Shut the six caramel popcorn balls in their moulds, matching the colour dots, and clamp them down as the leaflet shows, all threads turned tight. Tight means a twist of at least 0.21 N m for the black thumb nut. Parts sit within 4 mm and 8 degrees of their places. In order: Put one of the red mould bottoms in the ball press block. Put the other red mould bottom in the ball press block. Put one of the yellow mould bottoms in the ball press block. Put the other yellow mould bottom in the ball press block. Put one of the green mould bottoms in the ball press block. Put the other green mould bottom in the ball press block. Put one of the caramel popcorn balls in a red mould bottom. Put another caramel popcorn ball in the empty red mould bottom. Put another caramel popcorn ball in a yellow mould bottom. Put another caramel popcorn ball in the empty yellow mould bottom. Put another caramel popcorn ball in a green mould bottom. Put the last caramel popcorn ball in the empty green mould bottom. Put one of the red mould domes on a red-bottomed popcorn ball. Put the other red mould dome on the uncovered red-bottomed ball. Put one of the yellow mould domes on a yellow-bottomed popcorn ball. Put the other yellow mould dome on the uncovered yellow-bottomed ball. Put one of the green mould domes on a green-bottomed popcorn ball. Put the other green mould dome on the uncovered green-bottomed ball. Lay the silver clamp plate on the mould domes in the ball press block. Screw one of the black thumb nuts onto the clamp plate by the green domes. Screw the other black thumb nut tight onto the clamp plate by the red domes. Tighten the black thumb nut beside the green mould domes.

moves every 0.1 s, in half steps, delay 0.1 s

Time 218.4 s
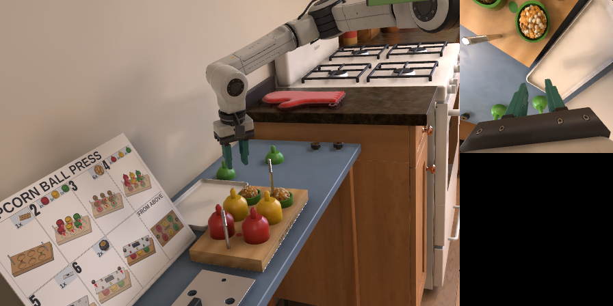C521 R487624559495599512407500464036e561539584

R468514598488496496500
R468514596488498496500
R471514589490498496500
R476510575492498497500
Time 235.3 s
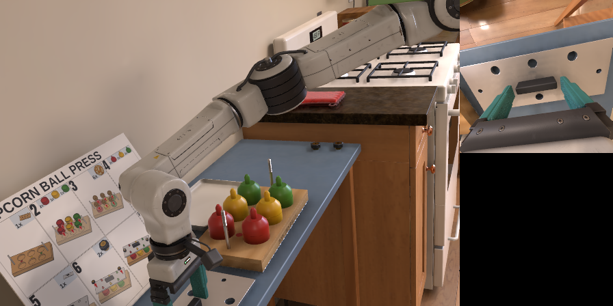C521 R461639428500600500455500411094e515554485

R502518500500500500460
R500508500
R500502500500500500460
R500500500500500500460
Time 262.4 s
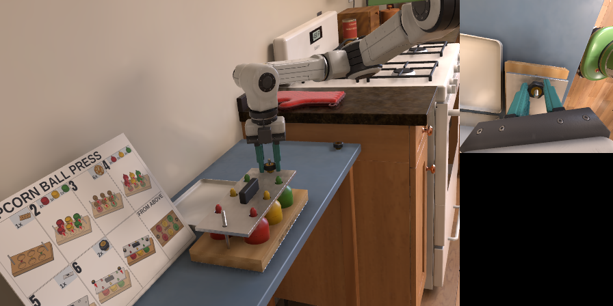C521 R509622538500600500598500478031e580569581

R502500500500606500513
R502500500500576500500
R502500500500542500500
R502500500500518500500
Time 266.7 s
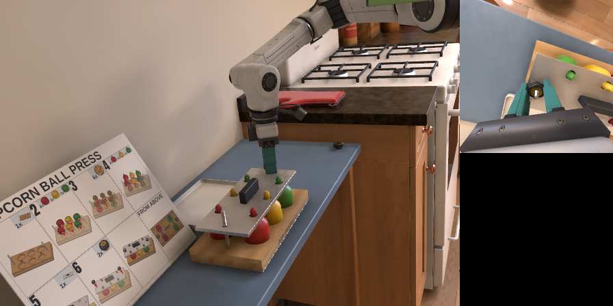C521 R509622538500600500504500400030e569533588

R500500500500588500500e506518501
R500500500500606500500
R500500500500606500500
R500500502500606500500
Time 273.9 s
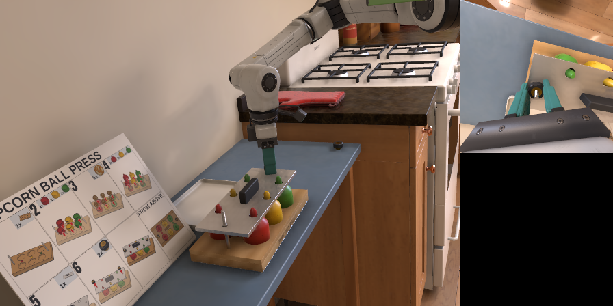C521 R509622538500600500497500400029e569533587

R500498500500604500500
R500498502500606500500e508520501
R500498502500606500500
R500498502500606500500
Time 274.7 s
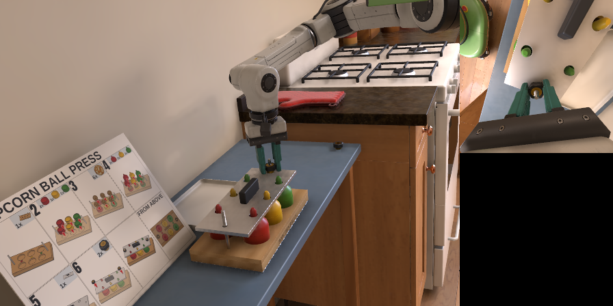C521 R509623538500600500400500494029e571540588

R502498502500606500500e512526500
R502498502500606500500
R502498502500606500500
R504498503500606502500
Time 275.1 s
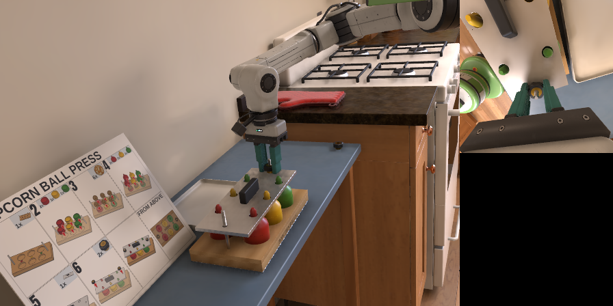C521 R509623538500600500425500566029e573546587

R504498501500606502500e516530499
R504498501500606500500
R504498501500606500500
R504498501500606500500
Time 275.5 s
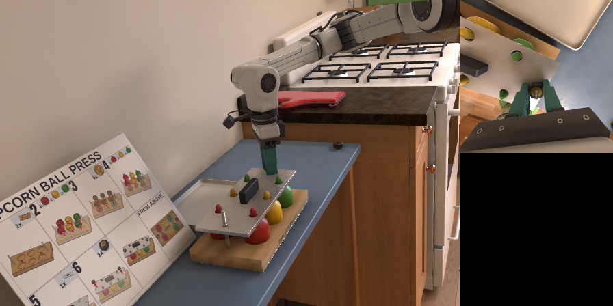C521 R509623538500600500494500600029e575551587

R504498501500606500500e511534492
R504498501500606500500
R504498501500604500500
R504498499500604500500
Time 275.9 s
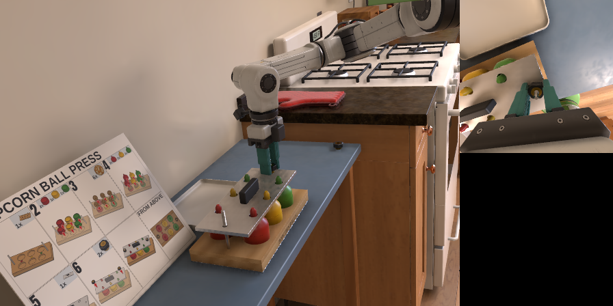C521 R509623538500600500566500575029e577558585

R502498498500606500500
R502498498500606500500
R502498498500606500500e513544484
R502498500500606500500
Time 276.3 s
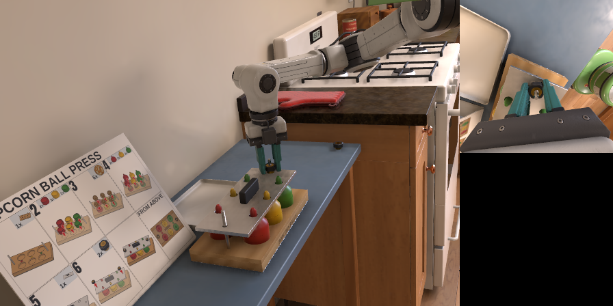C521 R509623538500600501600500507029e579565583

R502498500500606502500
R502498500500600502514
R502498498500572502500
R500498498500540502500
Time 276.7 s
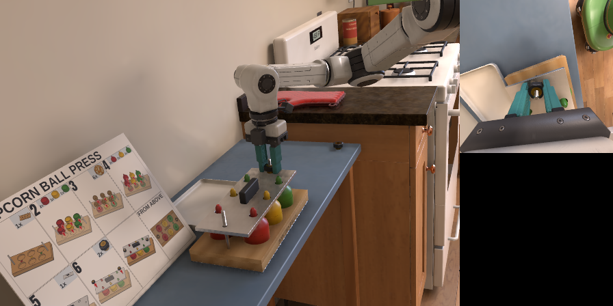C521 R509623538500600501576500435029e581574579

R500498500500516502500
hold
hold
R500500498
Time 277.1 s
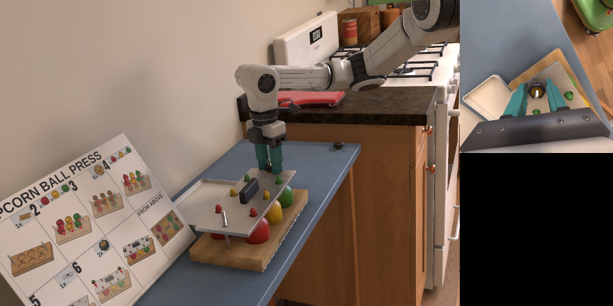C521 R509622539500600500563500422043e581576578

hold
hold
R502470500
R505444505500496500511
R521452530500470500500
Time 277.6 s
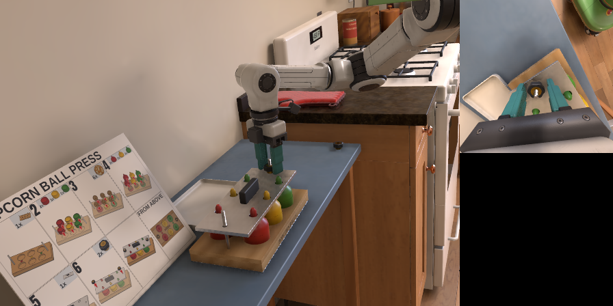C521 R509620538500600500563500423043e581575578

R538478555500438498500e550448543
R550498569500414498500e566420553
R553510571500402498500e574426544
R553516571500398500500
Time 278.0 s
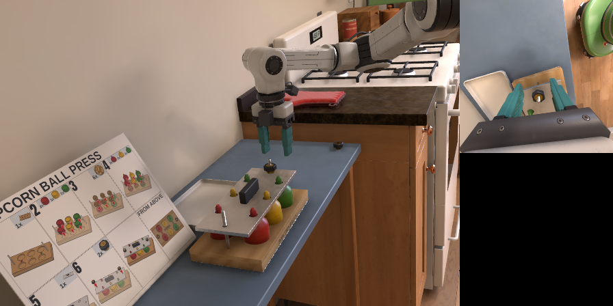C521 R516614548500600501589500454054e589563586

R553518571498398500500
R551518571500398500500
R550518569500400500500
R550518567500400498500
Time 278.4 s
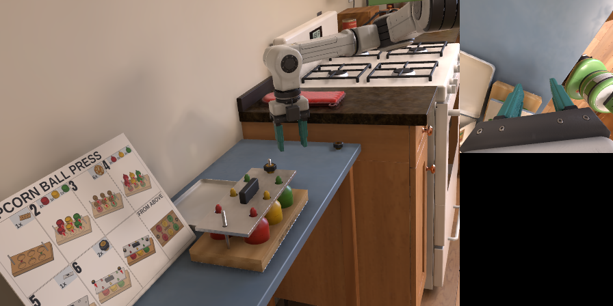C521 R528618563500600500596500527054e606554591

R550518569500400498500
R550516569500400500500e555474499
R550516569500400500500e559482496
R550518567500402500500e552482494
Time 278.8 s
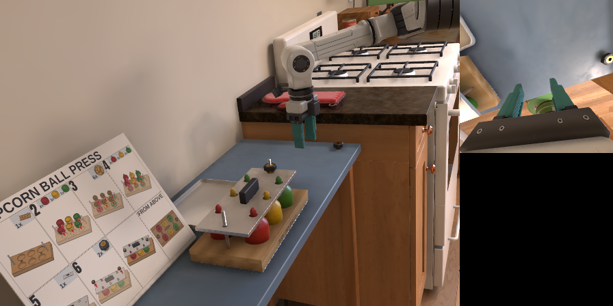C521 R538622578500600500553500585054e618547591

R550518567500404500500
R548516567500404500500
R546516564500404500500
R546516564502404500500
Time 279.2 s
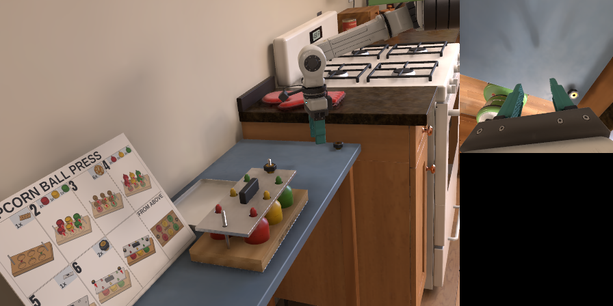C521 R549626592500600500485500599054e628543590

R546518564500404500500
R548520565500406500500
R547524562500408500500e526508490
R545530560500412500500
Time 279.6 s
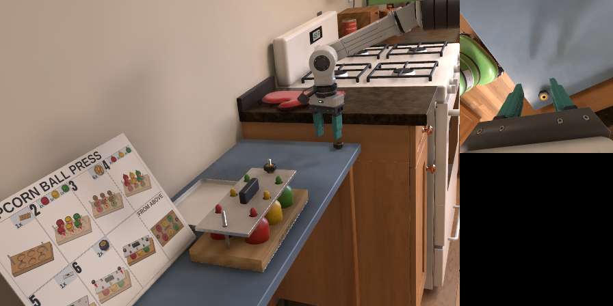C521 R559630606500600500425500566054e634540588

R536532551500428500500
R523522532502462500500
R510512514
R504506503
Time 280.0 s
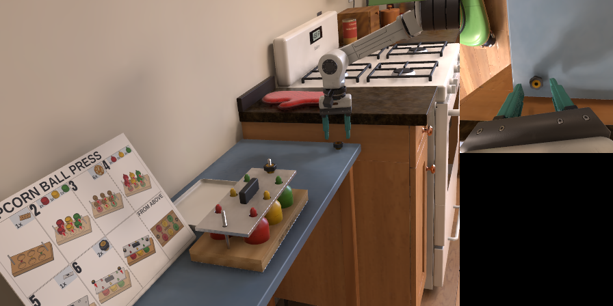C521 R567636616500600500402500522054e637543587

R500502500
hold
hold
hold
R498512500500502500500
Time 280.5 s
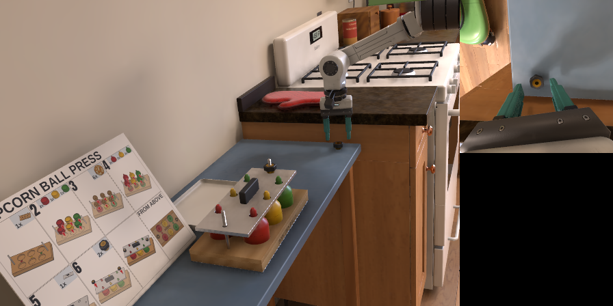C521 R567637617500600500402500522054e637544587

R498526500500506500500
R498530498
R500526500500502500460
R500520500500500500460
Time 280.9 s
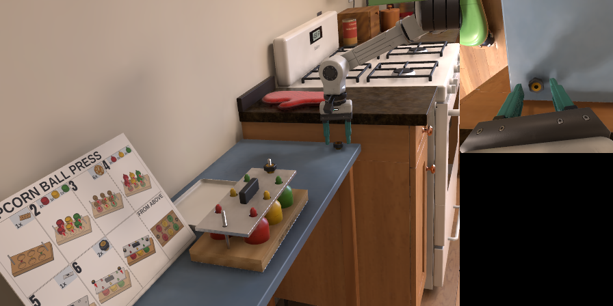C521 R567641617500600500403500524054e635546587

R500512500500500500460
hold
R500502500
R500500500500500500460
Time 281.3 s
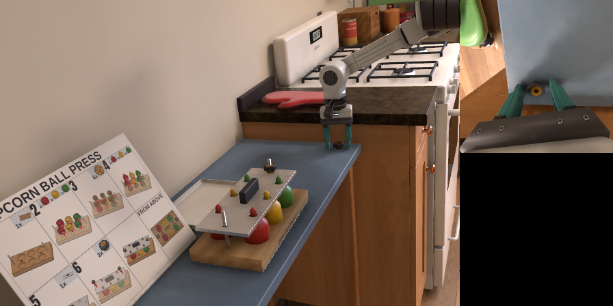C521 R567644617500600500403500525049e635548587

R500500500500500500460
hold
hold
R498470498
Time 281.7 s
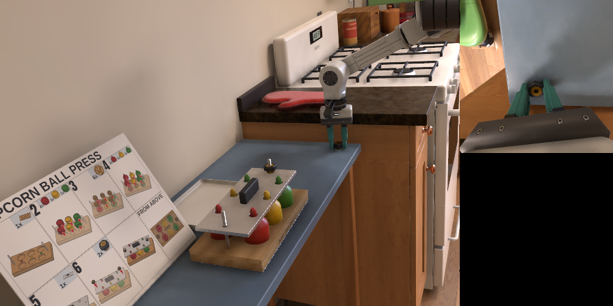C521 R567644617500600500403500525030e634548587

R495440491500498500500
R484426471500484500500
R468430446500470500500
R455446426500462500500e484468510
